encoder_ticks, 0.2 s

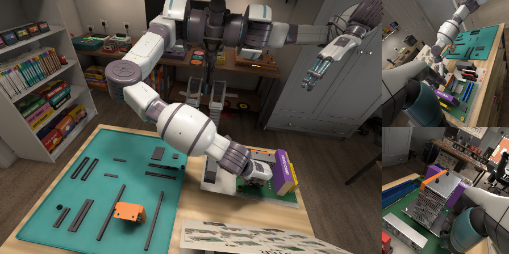R joints 103 12 -101 81 115 -46 -41, 627 241 59, -15 5 -99, -14 99 7, 1, tips 20 43 153, 25 73 154, 9 56 79. L joints 121 119 -71 139 118 -74 -17, 331 429 385, 0 0 -100, -77 64 0, 119, tips 21 12 152, 34 -127 155, 9 -129 155. Torso joints 479. Base. Camera 1056 16 694, -74 -7 -67, -15 99 7
3223,2181,904,2974,3361,1525,1579,1,20,43,153,25,73,154,9,56,79,3421,3398,1240,3628,3395,1209,1855,119,21,12,152,34,-127,155,9,-129,155,479,0,0,2048

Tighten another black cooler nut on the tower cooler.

3227,2183,898,2980,3358,1537,1592,0,26,61,147,27,56,148,9,56,79,3421,3398,1240,3628,3395,1209,1855,119,22,12,153,34,-128,155,9,-129,155,479,0,0,2048
